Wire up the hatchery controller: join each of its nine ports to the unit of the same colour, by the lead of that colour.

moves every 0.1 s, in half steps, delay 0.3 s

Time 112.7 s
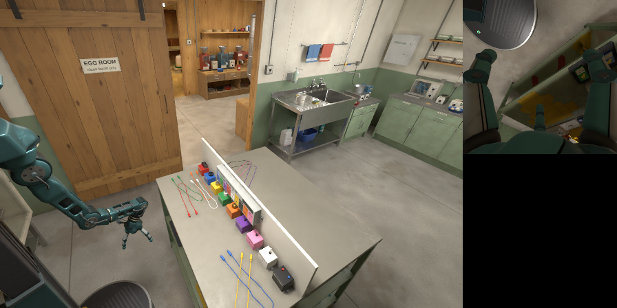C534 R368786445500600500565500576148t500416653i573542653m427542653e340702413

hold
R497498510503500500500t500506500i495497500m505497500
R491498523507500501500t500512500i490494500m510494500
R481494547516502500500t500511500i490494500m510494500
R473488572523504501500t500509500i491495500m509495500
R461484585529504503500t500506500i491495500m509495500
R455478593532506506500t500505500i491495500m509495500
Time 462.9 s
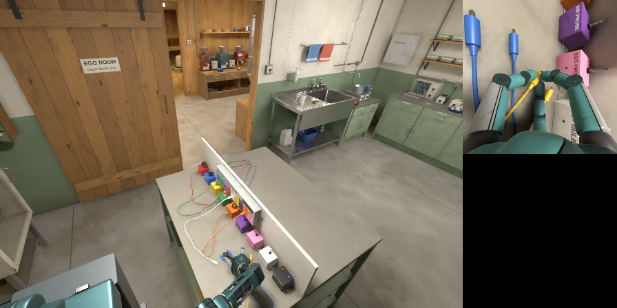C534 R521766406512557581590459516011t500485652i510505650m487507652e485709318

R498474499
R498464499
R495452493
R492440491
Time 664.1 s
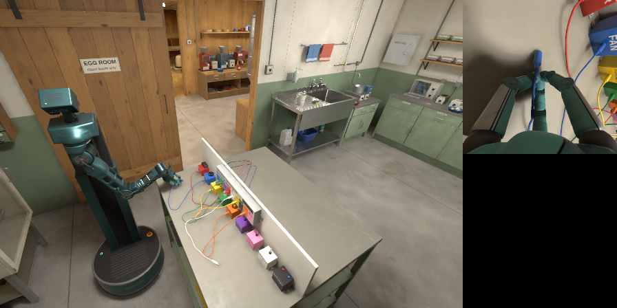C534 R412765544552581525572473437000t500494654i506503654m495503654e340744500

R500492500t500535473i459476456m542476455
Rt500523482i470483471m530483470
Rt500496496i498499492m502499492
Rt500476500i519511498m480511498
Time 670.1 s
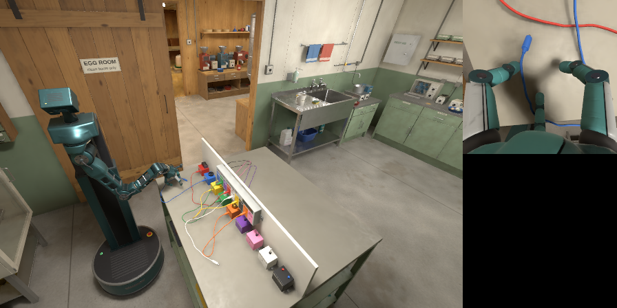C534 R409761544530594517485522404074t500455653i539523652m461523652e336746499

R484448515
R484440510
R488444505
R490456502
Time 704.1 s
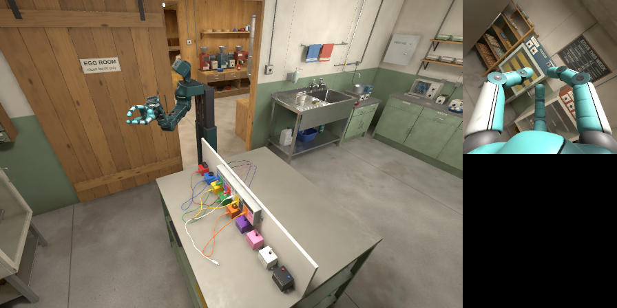C534 R380619499457492410418462543029t500477652i520512653m481511652e395672594

B504500571
R502500501 B504500575
R502500501 B505500578
B505500582
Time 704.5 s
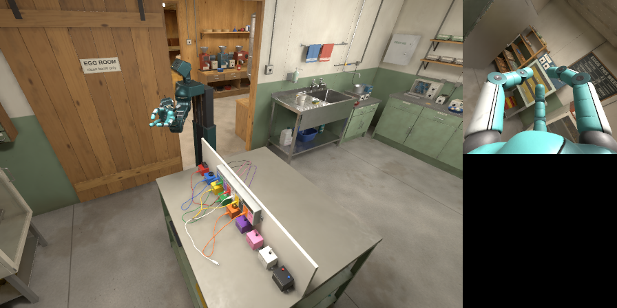C534 R418619493476492403411462526029t500477652i520512653m481511652e417672589

B505500584
B505500586
B505500587
B505500588
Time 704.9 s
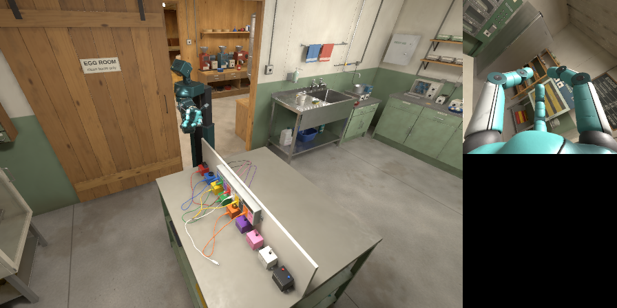C534 R463619496498492400407463504029t500477652i520512653m481511652e440672589

B505500589
B506500589
B506500587
B505500585
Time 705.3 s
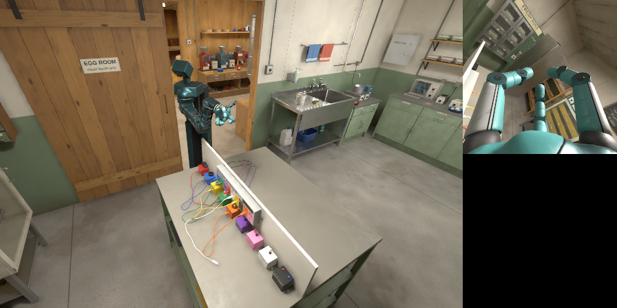C534 R509619510523492403409462481029t500477652i520512653m481511652e463672595

B505500584
B505500581
B505500578
B504500574
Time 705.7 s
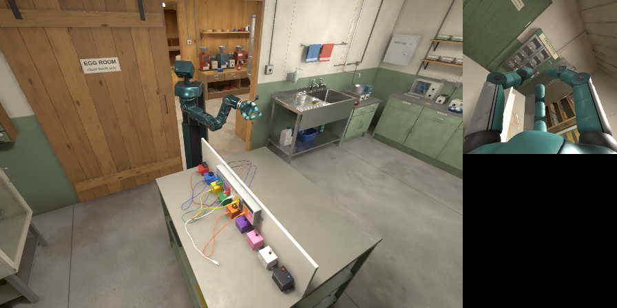C534 R550619536547492412417463459029t500477652i520512653m481511652e484672606

B504500569
B504499564
B504499559
B504499554
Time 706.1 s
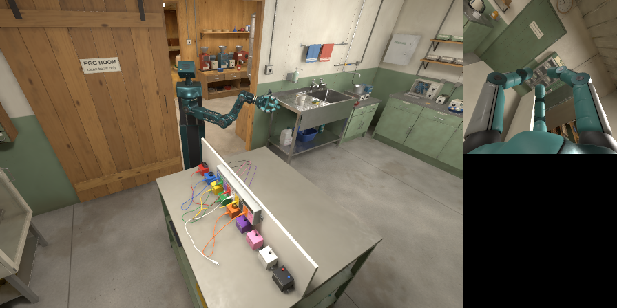C534 R580619567565492425428462441029t500477652i520512653m481511652e500672620

R498500499 B503499549
B503499543
R498500499 B502499536
B502499529
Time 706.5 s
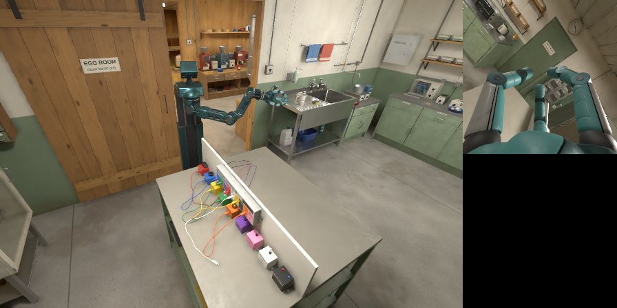C534 R597619594577492437439462430029t500477652i520512653m481511652e509672632

R498498496 B502499522
B502499515
R498500496 B501499508
hold
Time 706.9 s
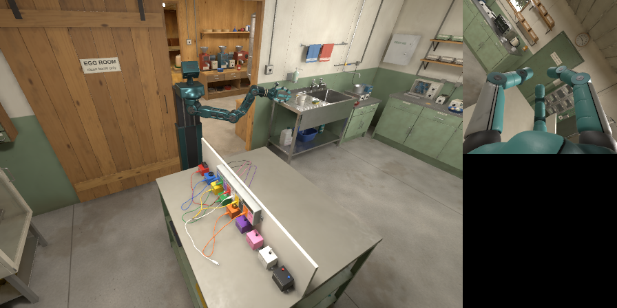C534 R605619612583492445447462424029t500477652i520512653m481511652e514672640

hold
hold
R489518491502504501500 B500500500
R479540482506510502500
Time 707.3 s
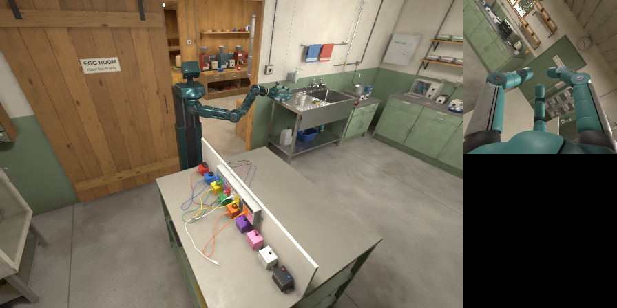C534 R607619615584492447448462423029t500477652i520512653m481511652e514672641

R467564471509516505500
R458578466510522506500
R453588463512524508500
R452590461513524509500
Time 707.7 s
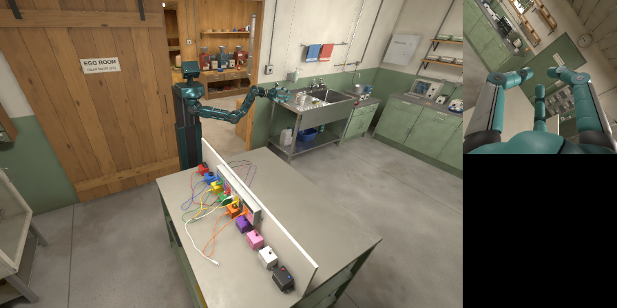C534 R604624612582495443445464425029t500477652i520512653m481511652e513679640

R450590460513524509500
R452592461512524508500
R453592460512524508500
R453590460512524508500
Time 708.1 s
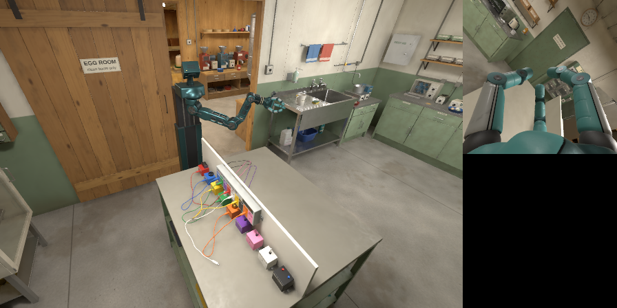C534 R594643604571505430435467431029t500477652i520512653m481511652e510694640

R450590460512524508500
R450592460513524509500
R451592458513526509500
R453592460512526508500
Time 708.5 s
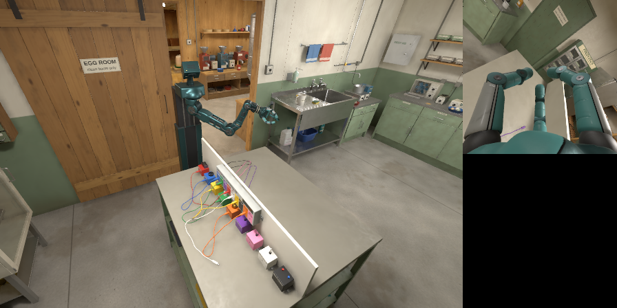C534 R583663595558515420426468441029t500477652i520512653m481511652e503707640

R453590460512524508500
R453590460513524506500
R451590458513524506500
R453590460513524509500
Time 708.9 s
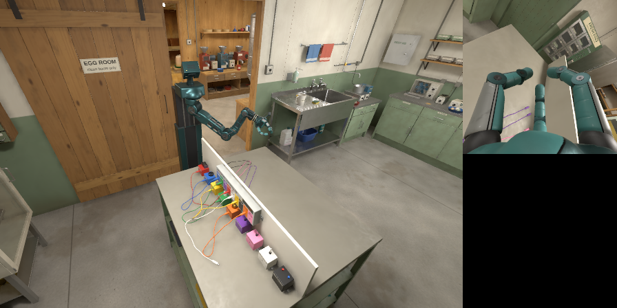C534 R572683586542525413418469452029t500477652i520512653m481511652e496718640

R451592458513524509500
R453592460512524508500
R451592458512524508500
R453590460512524508500
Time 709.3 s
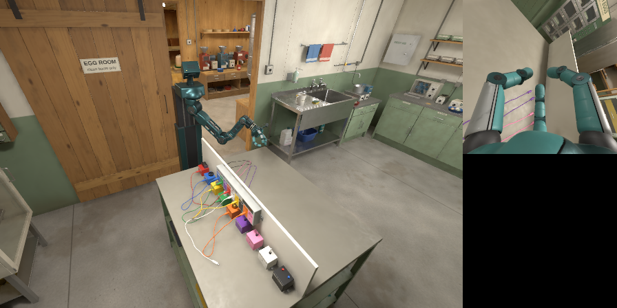C534 R563700578527535410413468462029t500477652i520512653m481511652e491724639

R451590458512522508500
R451590458512522508500
R451592458513524509500
R453592460513524509500
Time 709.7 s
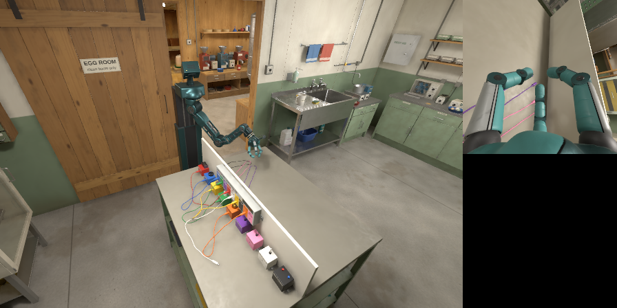C534 R551722568506545411409466476029t500477652i520512653m481511652e482731638

R453590460512522508500
R456584462512522505500
R463568469509518505500
R473550477507512504500
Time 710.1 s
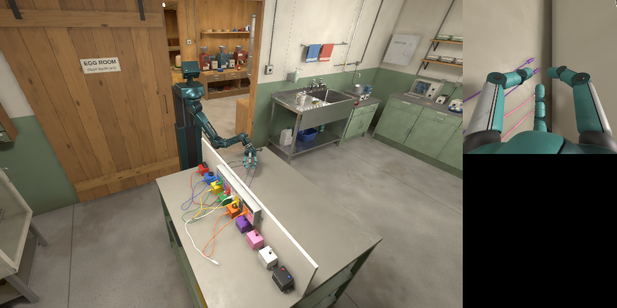C534 R540742559488553416408462489029t500477652i520512653m481511652e478733635

R486528488504506501500
hold
hold
hold
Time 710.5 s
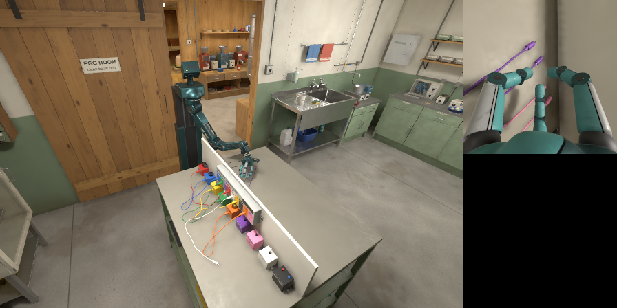C534 R533756553477557421409459497029t500477652i520512653m481511652e476733633

hold
R496502489
R494506476500502500500
R488512458502504501500
R486516446502506501500
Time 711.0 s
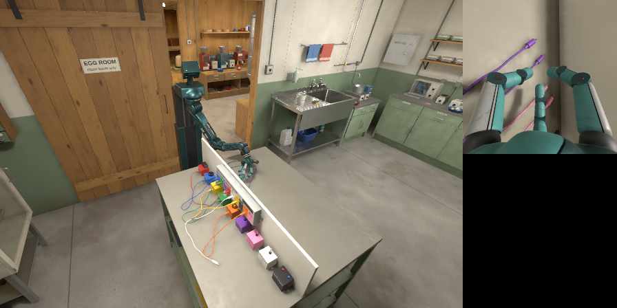C534 R533756553477557421409459497029t500477652i520512653m481511652e476733633

R484518442500506500500
R486520446
R488522458500502500500
R491520474
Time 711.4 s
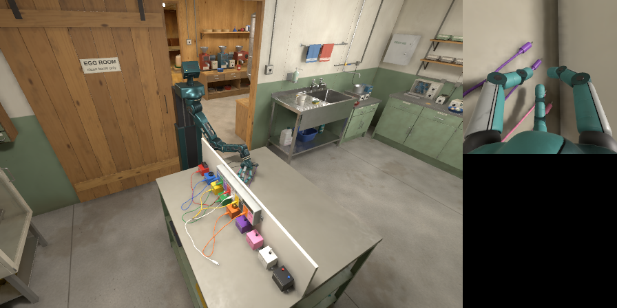C534 R530759544474558423409459500029t500477652i520512653m481511652e477729627

R495516488
R500512494
R501512498
R500512500t500502500i497498499m501499500
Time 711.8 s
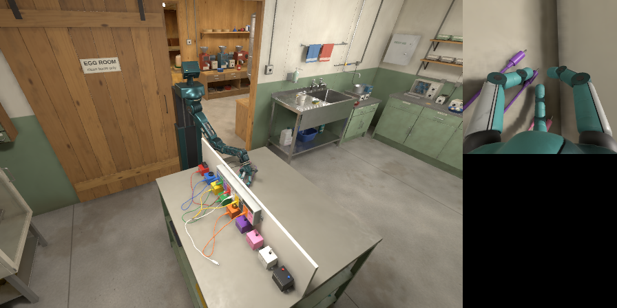C534 R528763536472558423409459502029t500477652i520512653m481511652e477727623

R499510502t500508500i492495499m506496500
R499510502t500511501i490494500m509495501
Rt500502499i496498499m503498499
R500508500t500502498i495497498m504498498
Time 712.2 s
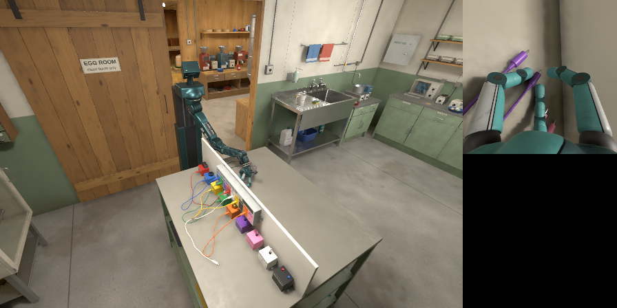C534 R528765535473557423409459502026t500479652i519511652m481511652e477727623

Rt500505498i495497498m506497498
R500506500m505497499
R500504500
R498502499
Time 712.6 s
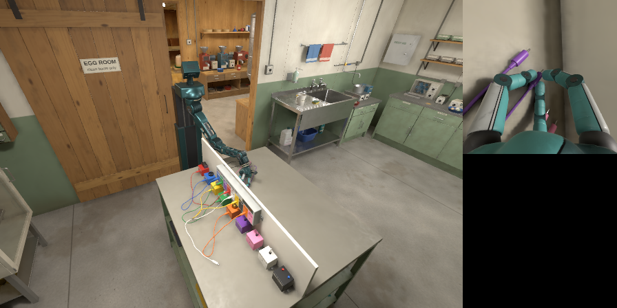C534 R528766536473557423409459502011t500485651i511506651m487508651e477727623

hold
hold
R500502500
hold
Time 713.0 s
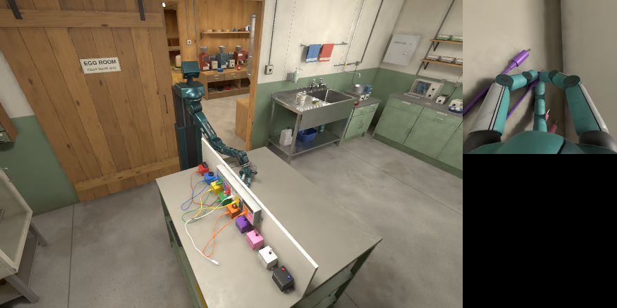C534 R528766536473557423409459502008t500487652i507504650m487507652e477727623

hold
R500500500i499499499m506496497
R500496500
R500494500m505497498
R500490500t500504498i501500501
R500486500
